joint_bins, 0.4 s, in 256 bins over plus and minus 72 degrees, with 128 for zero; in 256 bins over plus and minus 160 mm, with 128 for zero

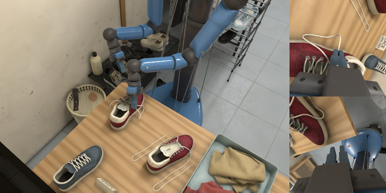R joints 22 -9 120 30 -110 12, 380 -221 922, 15 45 -88, -35 -81 -47, 12. L joints -39 21 81 -29 -91 139, 548 -22 908, 42 28 -86, 87 16 47, 2. Torso joints 739. Base. Camera 1162 424 2039, -50 -31 -81, -55 84 2

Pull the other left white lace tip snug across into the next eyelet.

128 128 128 128 128 128 33 128 128 128 128 128 128 0 128 128 128 128
